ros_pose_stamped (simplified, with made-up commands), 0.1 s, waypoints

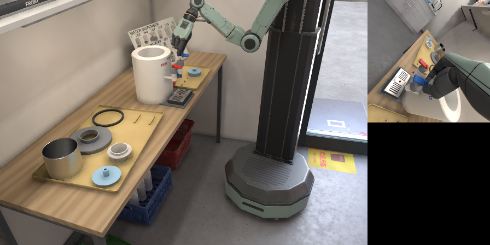R 301 -477 1065, 3 -27 -96, 100 8 1, 3, tips 19 40 148, 21 71 150, 8 53 76, -13 51 67. Base. Camera 1676 371 1683, -71 -44 -55, -50 86 -4
pose: {position: {x: 0.3010, y: -0.4770, z: 1.0647}, orientation: {x: 0.672, y: 0.728, z: -0.091, w: 0.105}}
gripper: {position: 0.0029}
thumb: {thumb_x: 0.0194, thumb_y: 0.0403, thumb_z: 0.1482}
index: {index_x: 0.0213, index_y: 0.0711, index_z: 0.1500}
middle: {middle_x: 0.0082, middle_y: 0.0533, middle_z: 0.0757}
ring: {ring_x: -0.0135, ring_y: 0.0510, ring_z: 0.0672}
base: {forward: 0.0000, left: 0.0000, turn_left: 0.000}

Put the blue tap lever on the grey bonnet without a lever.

pose: {position: {x: 0.3000, y: -0.4773, z: 1.0625}, orientation: {x: 0.673, y: 0.726, z: -0.090, w: 0.107}}
gripper: {position: 0.0000}
thumb: {thumb_x: 0.0213, thumb_y: 0.0550, thumb_z: 0.1435}
index: {index_x: 0.0242, index_y: 0.0568, index_z: 0.1452}
middle: {middle_x: 0.0082, middle_y: 0.0533, middle_z: 0.0756}
ring: {ring_x: -0.0135, ring_y: 0.0507, ring_z: 0.0676}
base: {forward: -0.0002, left: 0.0000, turn_left: 0.000}
